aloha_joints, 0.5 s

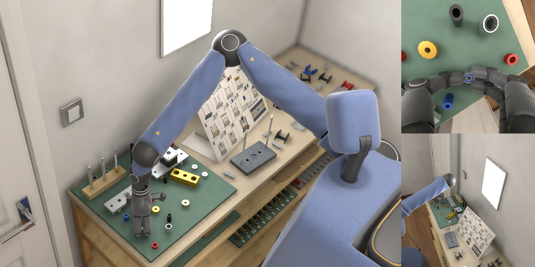R joints 111 -4 -121 102 -50 17 56, 608 222 865, -7 6 -100, -76 64 10, 11, tips 0 -18 157, 15 15 160, -15 15 160. Torso joints 665. Base. Camera -219 916 2334, 47 -56 -68, -73 -69 6
[1.934, -0.064, -2.105, 1.788, -0.876, 0.293, 0.978, 0.07, 0.000, -0.018, 0.157, 0.015, 0.015, 0.160, -0.015, 0.015, 0.160, 0.665, 0.000, 0.000, 0.000]

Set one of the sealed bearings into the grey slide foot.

[1.951, -0.040, -2.097, 1.814, -0.882, 0.299, 0.978, 0.00, 0.000, -0.005, 0.150, 0.015, 0.003, 0.154, -0.015, 0.003, 0.154, 0.665, 0.000, 0.000, 0.000]
